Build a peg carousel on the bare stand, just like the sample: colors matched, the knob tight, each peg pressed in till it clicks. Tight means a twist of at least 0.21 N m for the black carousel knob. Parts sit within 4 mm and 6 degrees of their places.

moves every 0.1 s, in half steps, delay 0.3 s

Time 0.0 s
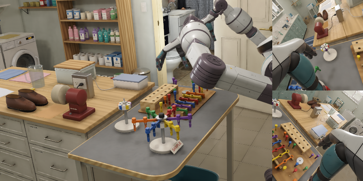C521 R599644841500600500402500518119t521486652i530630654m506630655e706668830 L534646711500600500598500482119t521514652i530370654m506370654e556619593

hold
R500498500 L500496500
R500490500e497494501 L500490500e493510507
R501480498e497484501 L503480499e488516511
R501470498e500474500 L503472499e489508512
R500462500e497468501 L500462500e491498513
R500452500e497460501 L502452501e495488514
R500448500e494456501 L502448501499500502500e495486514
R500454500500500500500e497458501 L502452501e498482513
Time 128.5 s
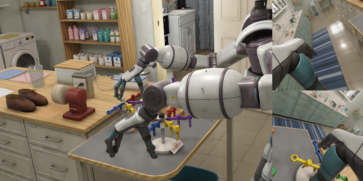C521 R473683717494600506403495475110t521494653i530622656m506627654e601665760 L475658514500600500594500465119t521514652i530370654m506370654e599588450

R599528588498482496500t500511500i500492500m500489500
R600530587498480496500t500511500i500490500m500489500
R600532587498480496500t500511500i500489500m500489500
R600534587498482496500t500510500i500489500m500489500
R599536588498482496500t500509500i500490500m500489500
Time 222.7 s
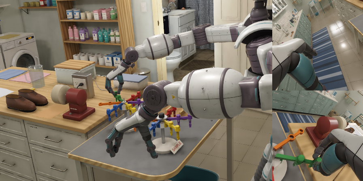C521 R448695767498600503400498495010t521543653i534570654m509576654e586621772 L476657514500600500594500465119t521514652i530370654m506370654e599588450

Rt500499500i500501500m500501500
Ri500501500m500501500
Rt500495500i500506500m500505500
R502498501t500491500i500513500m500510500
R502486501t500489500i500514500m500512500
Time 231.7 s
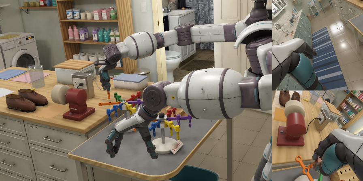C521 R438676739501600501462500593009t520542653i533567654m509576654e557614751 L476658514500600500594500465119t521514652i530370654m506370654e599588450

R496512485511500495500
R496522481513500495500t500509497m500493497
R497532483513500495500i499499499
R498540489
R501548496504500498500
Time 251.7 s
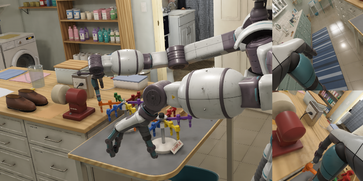C521 R425686740504600506495494600099t522486651i530552644m506660647e540638718 L476657514500600500594500465119t521514652i530370654m506370654e599588450

R550476515485492507500e555534575
R582478525476488510500i500498497e586558601
R610484535468484514500e620576615
R626486539463482518500e641578613
R640490541461482521500i500499497e659578603
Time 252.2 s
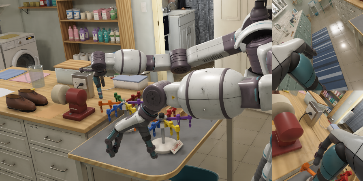C521 R430682741501600502492498600096t522486651i529545638m506660647e545645723 L475658514500600500594500465119t521514652i530370654m506370654e599588450

R647494541458484525500e673576588
R647496541461486529500i500498497e680568571
R644500539463490528500i500498497e681560555
R636508536466492528500
R625512533470494526500i499499497e675538529
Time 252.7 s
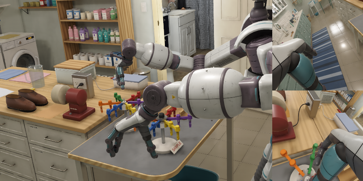C521 R461679749485595472476524594095t522486651i529543633m506660647e582665750 L476657514499600500594501465119t521514652i530370654m506370654e599588450

R618516531473496525500e682502539
R605524527477498523500i500499497e684466550
R598536524480500522500e682440551
R590544521482500522500i500499497e669424544
R578542518486502520500e646416536
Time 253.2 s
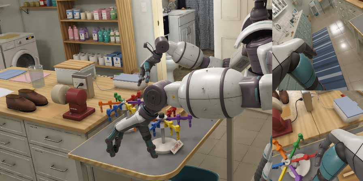C521 R493680756467579448462539584094t522486651i528541629m506660647e627675761 L476657514499600500594501465119t521514652i530370654m506370654e600588450

R566542517489502516500i500499497e617414528
R560540515490502515500e599412522
R560544515490502515500i500499497e589424513
R560540515490502515500e578446500
R560536515491502516500i500499497e572460491
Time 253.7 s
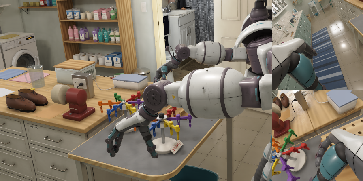C521 R513689761454565439455541579093t522486651i528539625m506660647e666657771 L476657514499600500594501465119t521514652i530370654m506370654e599588450

R560532515493504514500e562454495
R560534512493504514500i500499497e557460491
R558532511493502514500
R559524514494502515500i500500498e563502468
R565522516496504517500i500500498e566526454
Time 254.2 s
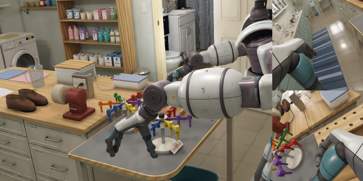C521 R528698764445553436450541576092t522486651i528538621m506660647e685642772 L476657514499600500594501465119t521514652i530370654m506370654e599588450

R567518515496504517500i500500498e572538443
R567516515496504517500i500500497e570546434
R581518517494504520500e577560414
R597520521493504524500i500500497e583582385
R602524522493506527500e574598366
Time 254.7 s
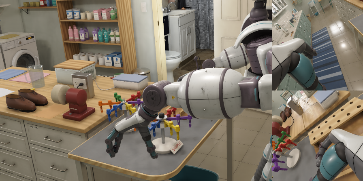C521 R543704768437542435447538576092t522486651i528537617m506660647e702643763 L476657514500600500594500465119t521514652i530370654m506370654e599588450

R592532518495506525500i500500497e547610362
R570540512496504519500e519602382
R535536505i500500497e497580417
R509528501e485550458
Ri500500497e491522484
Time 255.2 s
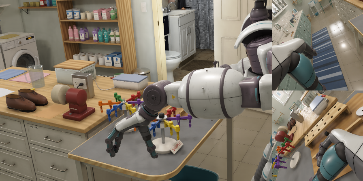C521 R566709773427527437444530577092t522486651i528537613m506660647e720662736 L476657514500600500594500465119t521514652i530370654m506370654e599588450

R498506499
Ri500500497
R500498500499500502500
Ri500500497
hold
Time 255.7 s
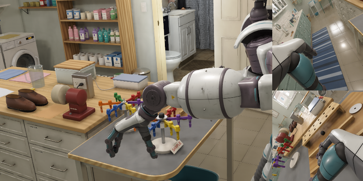C521 R570715774426523437443529577092t522486651i528537609m506660647e719674724 L476658514500600500594500465119t521514652i530370654m506370654e599588450

R496500502501500498500i500500498
R489500512504498498500i500501498
R481502523507498497500
R472502537507498497500i500501498e474494541
R465504544509500497500i500500497
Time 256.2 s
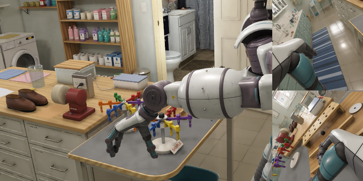C521 R570714774426522437443529577092t522486651i528537605m506660647e719674724 L476657514500600500594500465119t521514652i530370654m506370654e599588450

R461502546511498495500
R462504544511498495500i500500497
R462502544511498495500i500501498
R462510537509500494500i500501498
R458516525508500496500i500501498
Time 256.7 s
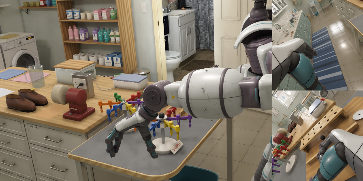C521 R563715783428528437442525578092t522486651i528538601m506660647e711674733 L476657514500600500594500465119t521514652i530370654m506370654e599588450

R455526508i500501498
R452530499i500501498
R449524493i500501498e461512517
R446514494i500501498e462506520
R447508495501502503500i500501498e462514513
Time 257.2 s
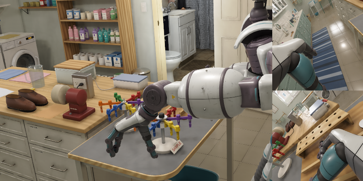C521 R553719790430535438442521578093t522486651i528540598m506660647e701675742 L476657514500600500594500465119t521514652i530370654m506370654e599588450

R455508495500502510500i500501498e460538487
R465512495499500516500i500501498
R472510495497500518500i500501498
R481514496498500513500i500501498
R487510498500502500500i500501498
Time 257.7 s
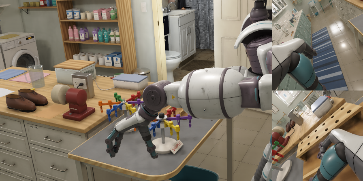C521 R540723789428533438441520579094t522486651i528541594m506660647e691680744 L476658514500600500594500465119t521514652i530370654m506370654e599588450

R493504500500502493500i500501498
R497502501500500493500i500501498m499500501
hold
Ri500501498m497499501
Rm495499501
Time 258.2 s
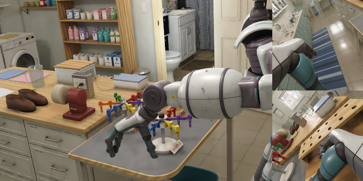C521 R535724789426528438440516579095t522486651i528543591m506660647e685687739 L476657514500600500594500465119t521514652i530370654m506370654e599588450

R503500499499500497500i501501498
R509496501500500490500m494499500
R520494502499500487500i500501498
R535496505499500487500i500501498m494501498
R548500504i500501498m496502498
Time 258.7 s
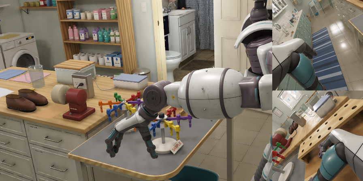C521 R535725788427530439441517579096t522486651i529544588m507660648e685687740 L476658514500600500594500465119t521514652i530370654m506370654e599588450

R554500506i500501498m496502498
R556502507i500501498m498502499
R556502507497500498500i500502499m499500501
R550502505i500502499m499498502e533484491
R540502506i500502499m499497503e526486494
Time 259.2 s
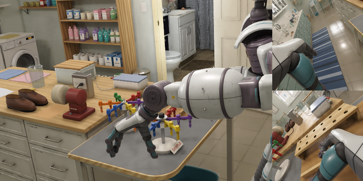C521 R545724790429535439442519579097t522486651i529546585m505661646e694679743 L476658514500600500594500465119t521514652i530370654m506370654e599588450

R527502504i500501498m499496503e517490497
R513500502i501501498e510494500
R504488501i501501498m497498500e507488507
R502472501i500502499m496502498e512480511
R500458500i500502499
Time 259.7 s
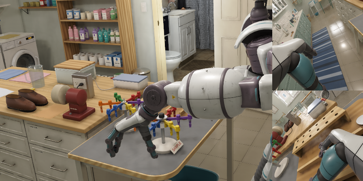C521 R555724791429535439442520579097t522486652i529549583m507659649e701677739 L476657514500600500594500465119t521514652i530370654m506370654e599588450

R501462498i500502499m501503498
R500472500
Ri500501499m502500500
R500496500
hold
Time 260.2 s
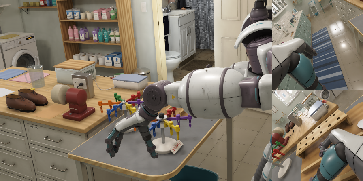C521 R555716791429535439442521579099t522486652i530551581m504660647e704673742 L476657514500600500594500465119t521514652i530370654m506370654e599588450

R500500500
Ri500498502
Ri500493524m501496501
Ri501509558m502488504
Ri503552571m503478506
Ri504574549m503476506
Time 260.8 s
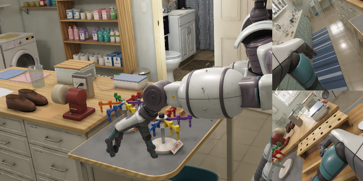C521 R555715791429535439442521579099t522486652i530552580m505660647e704672742 L476657514500600500594500465119t521514652i530370654m506370654e599588450

Ri502560516m502483503
Ri501531498
Ri501516496
hold
hold
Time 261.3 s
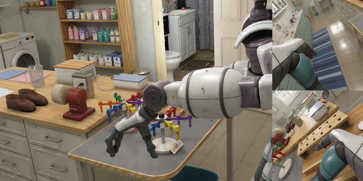C521 R555715791429535439442521579117t522486652i533614658m509633654e704672742 L476657514500600500594500465119t521514652i530370654m506370654e599588450

hold
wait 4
R501488503501500498500t500507502i500497501m500498501
R502472508504498498500t500511502i500493501m500494501
R503454527509490494500t500513501i500490500m500491500
R506448548516480487500t500512500i500490500m500490500
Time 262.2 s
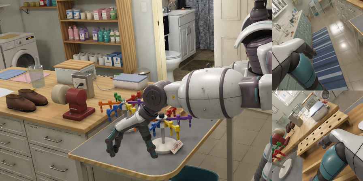C521 R555715791429535439442521579119t522486652i534630654m509631654e704672742 L476657514500600500594500465119t521514652i530370654m506370654e599588450

R507452578528470478500t500511500i500491500m500490500e465420585
R509464599537464472500t499511500i500490500m500490500e450406597
R511472610547464467500i500489500m500489500
R513484611556470461500t500506500i500489500m500489500
R514490610563478458500t500504500i500495500m500489500
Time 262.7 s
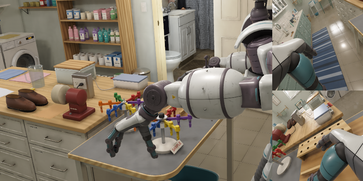C521 R557706800440548435435518574093t522504653i534616655m509619655e702660753 L476657514500600500594500465119t521514652i530370654m506370654e599588450

R514498602563486458500i500495500m500495500e461374563
R513514587557494464500t500503500i500496500m500495500e462388551
R509528572548500470500t500503500m500496500
R508542559540502474500t501508500i500497500m500495499
R506542548533502481500t500501500i500499500m500499500e467466519
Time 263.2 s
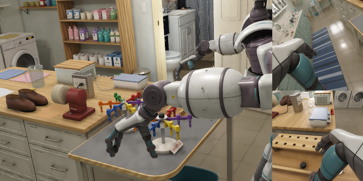C521 R562704829477588458423509563069t521513653i534603655m509603655e689633774 L476657514500600500594500465119t521514652i530370654m506370654e599588450

R505544535525502485500e487532498
R503552524520504489500t500498500
R500556517515504493500
R499566509509502497500
R498570499
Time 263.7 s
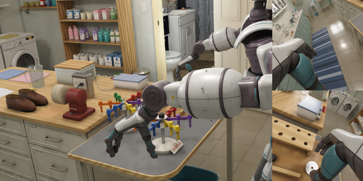C521 R565713845496599489424505565061t521517653i534599655m509599655e681621780 L475658514500600500594500465119t521514652i530370654m506370654e599588450

R496554495
R498534496
hold
hold
R498500499
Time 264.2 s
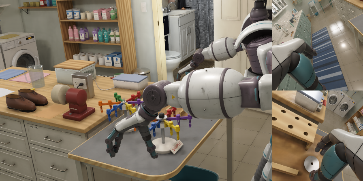C521 R565727848500600496425502567062t522517653i534599655m509600655e678636777 L476657514500600500594500465119t521514652i530370654m506370654e599588450

hold
hold
R499504502
R499506502
R497508501
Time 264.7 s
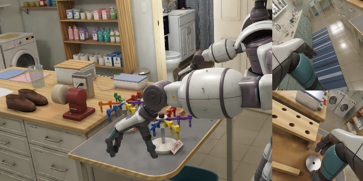C521 R565729848499600496425502567062t522517653i534599655m509600655e678638776 L476657514500600500594500465119t521514652i530370654m506370654e599588450

R496508499
R496512499
R497512501
R497512501
R498510499
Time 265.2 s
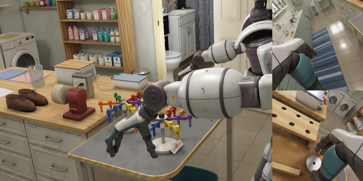C521 R565730848499600496425502567062t522517653i534599655m509600655e677640776 L476657514500600500594500465119t521514652i530370654m506370654e599588450

R500510500
R500510500
R500510500
R501512498
R500500500
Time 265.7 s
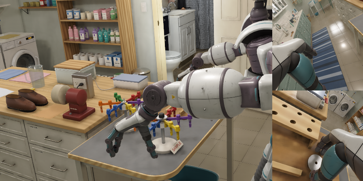C521 R564733848499600496425502567062t522517653i534599655m509600655e676642775 L476657514500600500594500465119t521514652i530370654m506370654e599588450

hold
R500500500
hold
hold
hold
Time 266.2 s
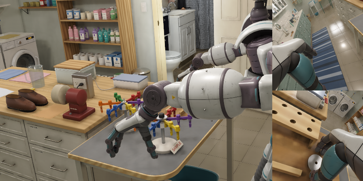C521 R564734848499600497425502567062t522517653i534599655m509600655e676643775 L476658514500600500594500465119t521514652i530370654m506370654e599588450

R500498500t500503500i500497500m500497500
R500494500t500505500i500495500m500495500
Ri500495500m500495500
Rt500504500i500495500m500495500
Rt500504500i500494500m500495500
Rt500504500i500494500m500495500
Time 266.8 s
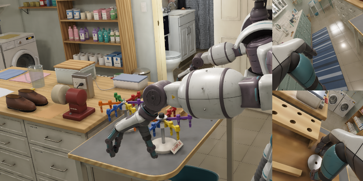C521 R564733848499600496425502567055t522520653i534595655m509596655e676642775 L476657514500600500594500465119t521514652i530370654m506370654e599588450

Rt500504500i500494500m500495500
Rt500504500i500494500m500495500
Rt500504500i500494500m500495500
Rt499505500i500494500m500501500
Rt499505500i500494500m500502500
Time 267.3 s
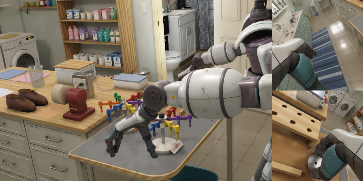C521 R564733848499600496425502567042t522525653i534587655m509589655e676642775 L476657514500600500594500465119t521514652i530370654m506370654e599588450

Rt500505500i500494500
Rt500500499i500493500
Ri500493500
Rt501508498i499496498m500497499
Rt501514498i499496498m500494498
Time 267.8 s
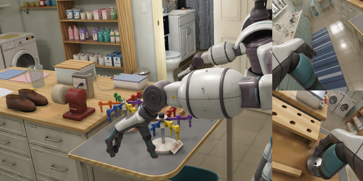C521 R564732848499600496425502567034t521530654i534579655m509589655e676642775 L476657514500600500594500465119t521514652i530370654m506370654e599588450

Rt501514498i499496498
Rm500496499
Rt501506499
Ri499496499m500498500
Rt500504499
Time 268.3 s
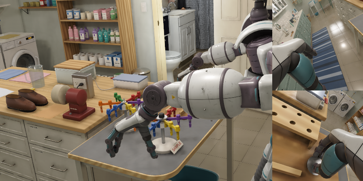C521 R564733848499600496425502567018t522541651i534575654m509583653e676642775 L476658514500600500594500465119t521514652i530370654m506370654e599588450

Rt500503499i499496499
Rt500503499
R500498500t500496501i500504500m500503500
R500496500t499484503i501514501m500509501
Rt499476503i501521501m500512501
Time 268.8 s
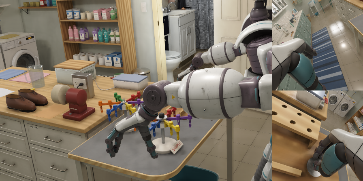C521 R564733848499600496425502567009t523547650i533571653m509581653e676642775 L476657514500600500594500465119t521514652i530370654m506370654e599588450

Rt499480502i501518501m500510501
hold
hold
hold
hold
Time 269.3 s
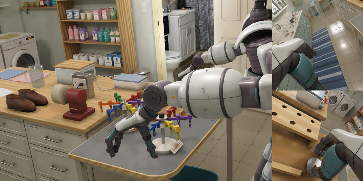C521 R564732848499600496425502567048t521524653i534592654m509593654e676642775 L476657514500600500594500465119t521514652i530370654m506370654e599588450

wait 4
R500502500
R500504500
hold
hold
R500504500t500504500i500497500m500497500
R500506500t500506500i500495500m500496500
Ri500495500m500496500
Ri500495500m500496500
Rt500505500i500495500m500496500
Rt500505500i500495500m500496500
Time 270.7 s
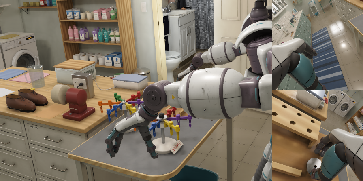C521 R564732848499600496425502567048t521523653i534591655m509592654e676642775 L476657514500600500594500465119t521514652i530370654m506370654e599588450

Ri500495500m500496500
Rt500506500i500495500m500496501
Rt500506500i500495500m500496501
Rt500506500i500495500m500495500
Rt500507500i500495500m500494500
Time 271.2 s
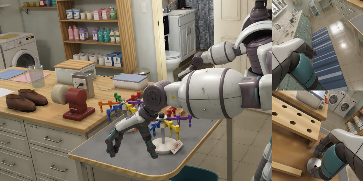C521 R564732848500600496425503567038t521526654i534583655m509586654e676642776 L476657514500600500594500465119t521514652i530370654m506370654e599588450

Rt500508500i500495500m500494500
Rt500508499i500495500m500495500
Rt500509499i500495500m500499500
Rt500508499i500494500
Rt500507499i500494500
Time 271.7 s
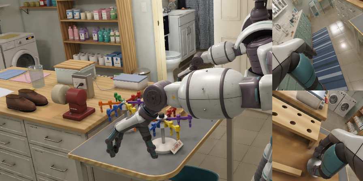C521 R564732848500600496425503567025t521531654i534575655m509578655e676642776 L476657514500600500594500465119t521514652i530370654m506370654e599588450

Rt500507499i500494499
Rt500507499i499499499m500499499
Rt500506500
hold
Rt500506500
